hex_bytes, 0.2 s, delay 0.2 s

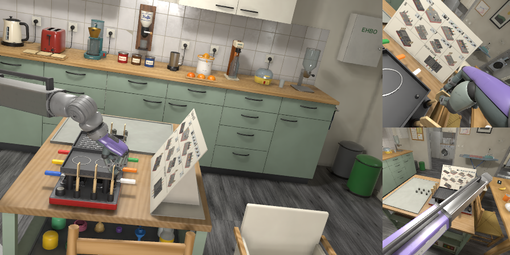R -157 570 1052, -1 100 0, 98 1 18, 0, tips 15 39 122, 23 55 121, 6 53 123, -8 29 65, -17 31 57. Base. Camera 1580, 6 34 94, 99 -17 0

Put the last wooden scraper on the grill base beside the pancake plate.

8017FB809800800800FE8800800800800800800800800800800800800800800800800800800
